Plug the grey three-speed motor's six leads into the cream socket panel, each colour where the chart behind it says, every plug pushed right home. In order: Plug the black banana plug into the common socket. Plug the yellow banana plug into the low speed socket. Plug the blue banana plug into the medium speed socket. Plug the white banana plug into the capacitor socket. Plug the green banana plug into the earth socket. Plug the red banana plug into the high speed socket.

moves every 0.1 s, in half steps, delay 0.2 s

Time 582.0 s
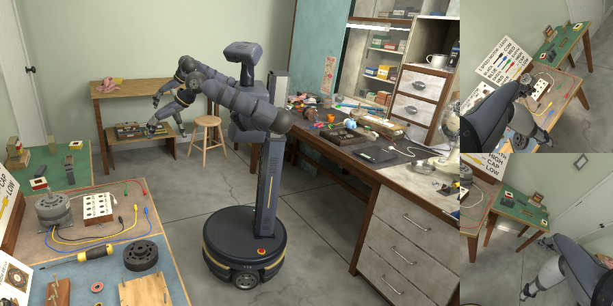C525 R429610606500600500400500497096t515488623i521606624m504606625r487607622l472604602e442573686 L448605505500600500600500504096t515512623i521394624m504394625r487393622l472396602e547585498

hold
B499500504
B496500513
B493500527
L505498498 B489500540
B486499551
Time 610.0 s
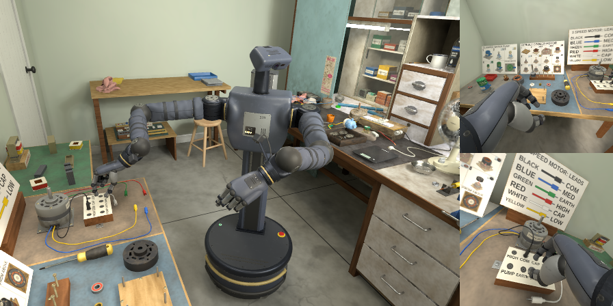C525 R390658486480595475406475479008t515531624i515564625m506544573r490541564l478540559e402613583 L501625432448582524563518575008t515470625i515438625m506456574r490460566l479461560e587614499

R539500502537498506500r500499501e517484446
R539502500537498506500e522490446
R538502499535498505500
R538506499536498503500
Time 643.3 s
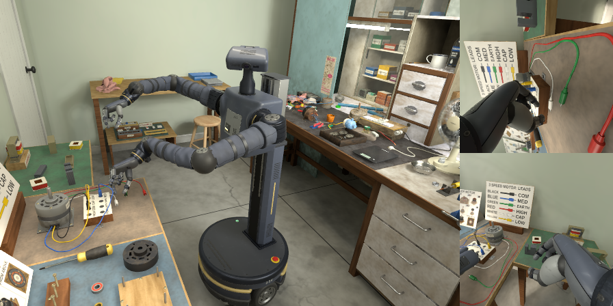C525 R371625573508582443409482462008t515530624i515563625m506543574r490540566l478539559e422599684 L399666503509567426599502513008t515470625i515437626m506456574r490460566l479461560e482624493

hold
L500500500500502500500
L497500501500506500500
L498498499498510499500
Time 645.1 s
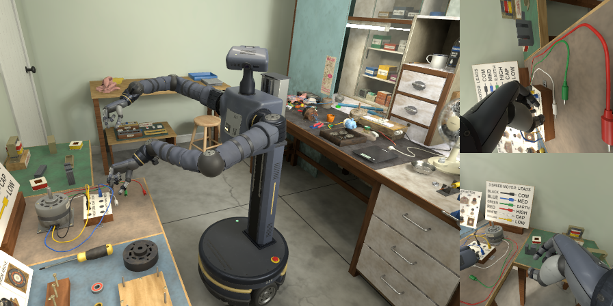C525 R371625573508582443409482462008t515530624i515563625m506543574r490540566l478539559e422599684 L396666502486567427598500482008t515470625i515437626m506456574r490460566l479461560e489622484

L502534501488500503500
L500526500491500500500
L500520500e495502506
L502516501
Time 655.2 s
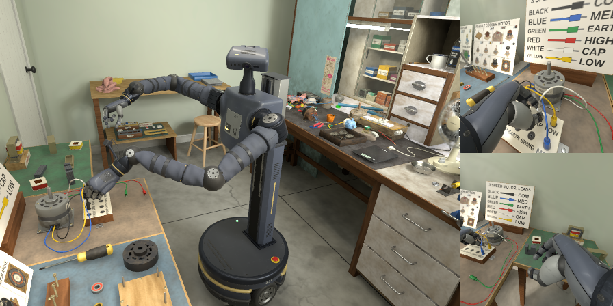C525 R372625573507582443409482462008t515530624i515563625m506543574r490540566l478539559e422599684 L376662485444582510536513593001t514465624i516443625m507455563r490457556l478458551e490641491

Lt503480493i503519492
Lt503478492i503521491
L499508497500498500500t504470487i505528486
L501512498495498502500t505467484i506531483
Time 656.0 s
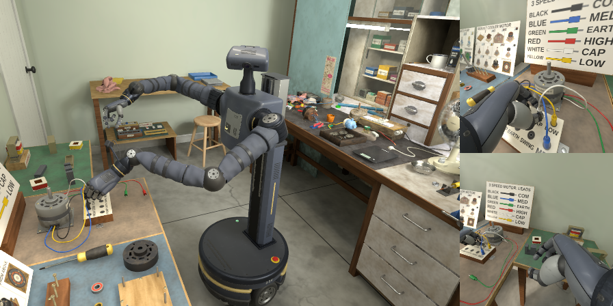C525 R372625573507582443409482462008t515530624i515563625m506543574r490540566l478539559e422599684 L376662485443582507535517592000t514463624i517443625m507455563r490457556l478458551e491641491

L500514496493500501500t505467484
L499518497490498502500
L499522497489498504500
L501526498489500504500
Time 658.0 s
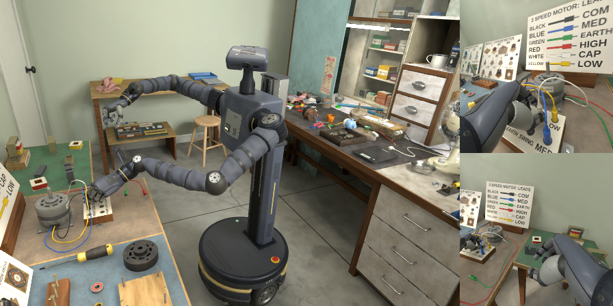C525 R371625573508582443409482462008t515530624i515563625m506543574r490540566l478539559e422599684 L377666486437578494533534588005t518466623i515437626m507455563r490457556l478458551e493645491

L531476503493504490500t498500500l500500502
L531476509490506487500i500501500m500500502r500500504l500500502
L528480515488508484500r500500502
L521488522483510479500r500500502
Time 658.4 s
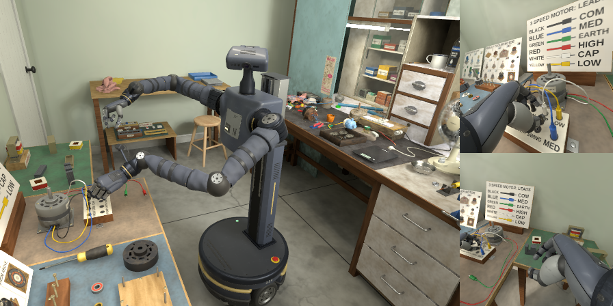C525 R371625573508582443409482462008t515530624i515563625m506543574r490540566l478539559e422599684 L381662486441580492537536586009t516470625i515436626m507456569r490459563l478460556e496644488

L515492526480512476500m500500502l501500501e486474496
L510498531481512474500m500500502l501500501e482472501
L510498533481512474500m500500502
L510498533479512473500m499500502l500501501
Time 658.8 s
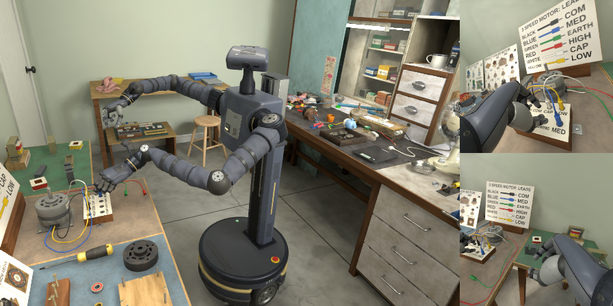C525 R371625573508582443409482462008t515530624i515563625m506543574r490540566l478539559e422599684 L387659490453587485549539578008t515469624i515436626m507457571r490459565l478460558e496641486

L510498533479512473500
L510500531479514473500
L510500531481514474500
L511500534481512474500
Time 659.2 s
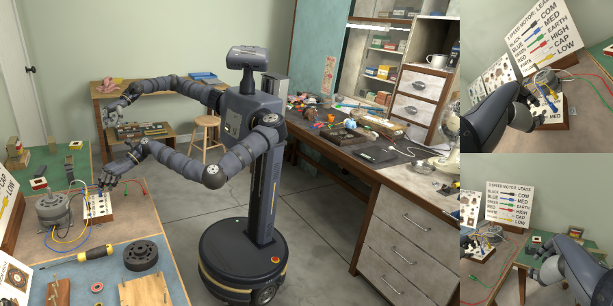C525 R371625573508582443409482462008t515530624i515563625m506543574r490540566l478539559e422599684 L390659497469592475563539567008t515469624i515436626m506457574r490459566l479461559e491636488

L511502534479512473500
L510504533479512473500
L510504533479512473500e476476520
L511504534479512473500
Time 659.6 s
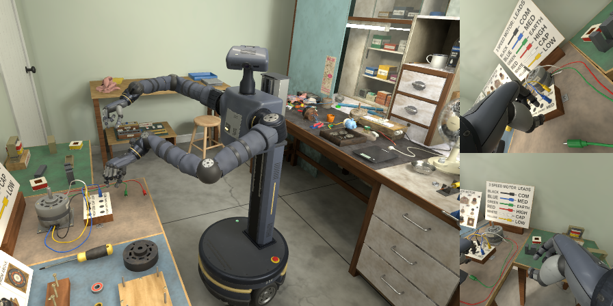C525 R371625573508582443409482462008t515530624i515563625m506543574r490540566l478539559e422599684 L393660504485592463577534554008t515469624i515436626m506457574r490459566l478461559e487632491

L511504534481512474500
L512504532481512474500
L512506532479512473500
L510508531479512473500
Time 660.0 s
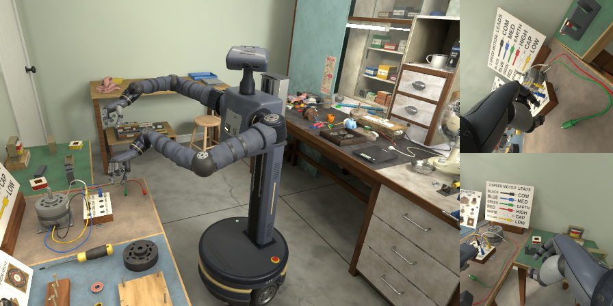C525 R371625573508582443409482462008t515530624i515563625m506543574r490540566l478539559e422599684 L395660511499586449588525541008t515469624i515436626m506457574r490459566l478461559e482628496

L507512527481512474500
L504520519480512476500
L503524512482512477500
L502522505488508484500
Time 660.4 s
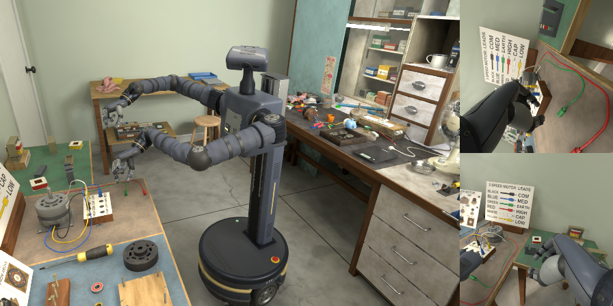C525 R371625573508582443409482462008t515530624i515563625m506543574r490540566l478539559e422599684 L398662517511576436595512530008t515469624i515436626m506457574r490459566l478461559e477626502

L500516500493504490500
L500508500
hold
L502500501500502500500
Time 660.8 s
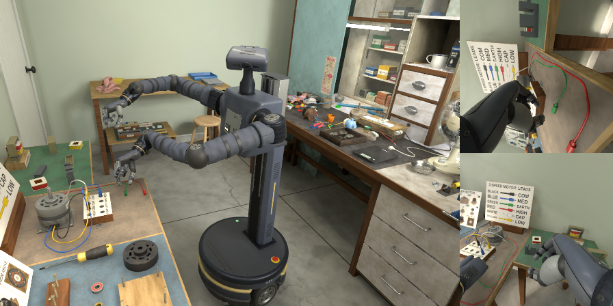C525 R371625573508582443409482462008t515530624i515563625m506543574r490540566l478539559e422599684 L399666518516567428597502523008t515469624i515436626m506457574r490459566l478461559e475626506

hold
L500500500
hold
L500506500496498498500
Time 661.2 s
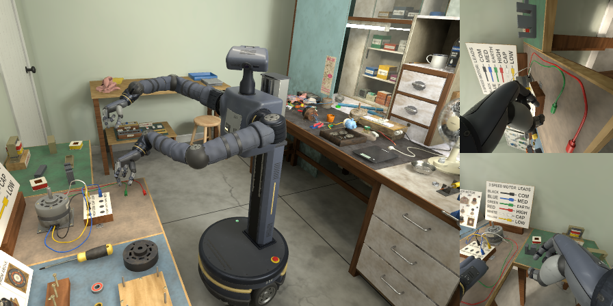C525 R371625573508582443409482462008t515530624i515563625m506543574r490540566l478539559e422599684 L399666518515567427598501522008t515469624i515436626m506457574r490459566l478461559e476626506

L500514500492500499500
L501524503488500497500
L499532502486500498500
L499532502490500498500
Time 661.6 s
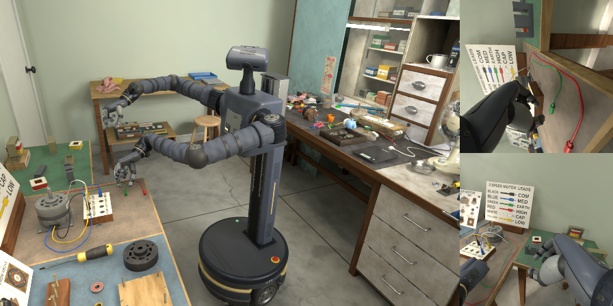C525 R371625573508582443409482462008t515530624i515563625m506543574r490540566l478539559e422599684 L399669518516564425598501522008t515469624i515436626m506457574r490459566l478461559e475627507

L500526500
L502520501
L502516501e505520504
L500512500
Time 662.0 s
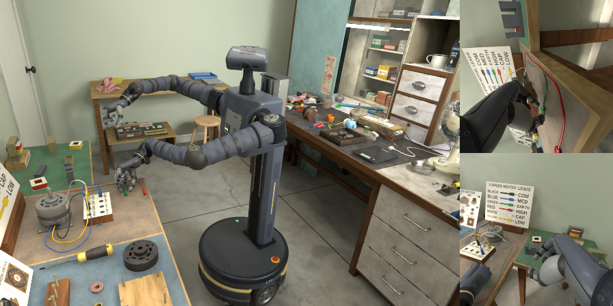C525 R371625573508582443409482462008t515530624i515563625m506543574r490540566l478539559e422599684 L399675518518559421597501522008t515469624i515436626m506457574r490459566l478461559e474630511

hold
L500504500
hold
Lt501500500
L501504498
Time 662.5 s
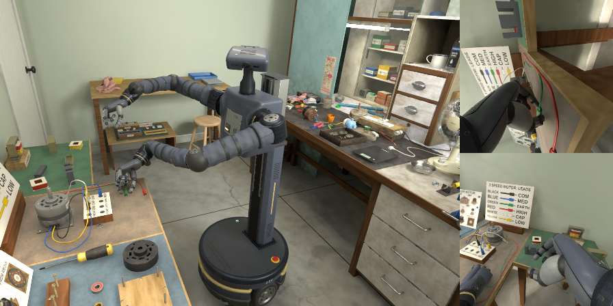C525 R371625573508582443409482462008t515530624i515563625m506543574r490540566l478539559e422599684 L399676518517559421597501522008t514470624i515436626m506457574r490459566l478461559e475633511

Lt501496500i500505500
Lt501495500i501506500
L501502498500500500500i501507500
Lt501495500i501509499
Lt500495500i501509499
Lt500499500i501507499
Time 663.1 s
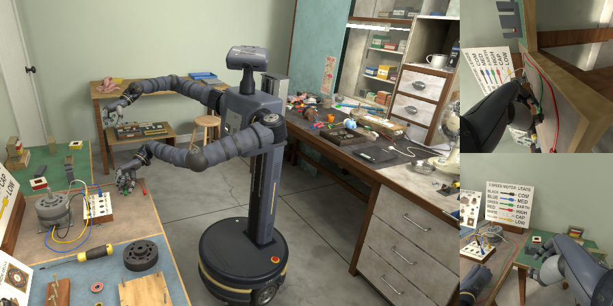C525 R371625573508582443409482462008t515530624i515563625m506543574r490540566l478539559e422599684 L398676518517559421597502522002t515466624i515440627m506457574r490459566l478461559e475633511

Lt501495498i502509497m500500499r500500499
Lt501491496i502512495m501500497r500500497l501500497
Li502511496
Lt501490497i502512496m500500497r500500497
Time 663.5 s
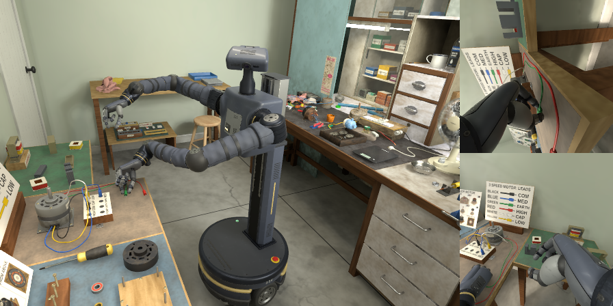C525 R371625573508582443409482462008t515530624i515563625m506543574r490540566l478539559e422599684 L398676518517559421597502522001t515465625i516442627m506457573r490459565l478461559e475633511

Lm500500497r500500497l501499497
Lm500500497
Lm500500497r500500497
Lm500500497r500499497l500500498
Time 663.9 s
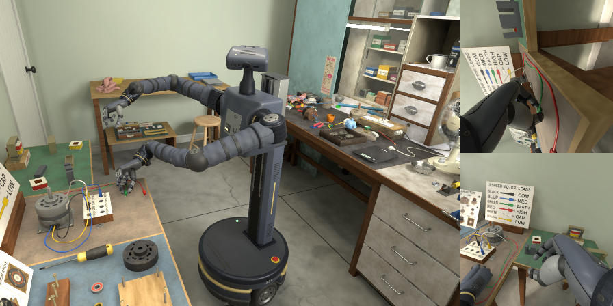C525 R371625573508582443409482462008t515530624i515563625m506543574r490540566l478539559e422599684 L398676518517559421597502522000t515464624i516442626m506457569r490460561l479461555e475633511

hold
Lm500500497r500499497l500499498
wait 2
L502496501502500501500t502485495i503517494m500499499r499499499l500499500
L501486498505498502500t503478492i504524490
L500470496512496508500t503480493i504521492m500499499l500499500
